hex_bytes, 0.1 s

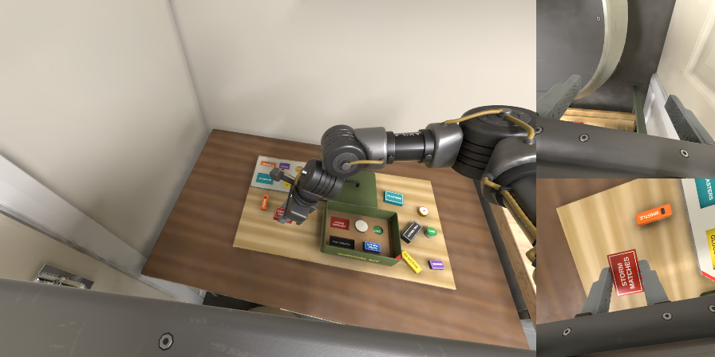R 46 612 308, -32 94 9, 26 0 97, 35. L -270 1094 -19, 1 100 9, -94 -2 33, 110. Camera 1519, 0 82 57, 100 0 0

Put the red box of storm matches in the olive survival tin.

70283E7668068017F3B11800800800800800800000
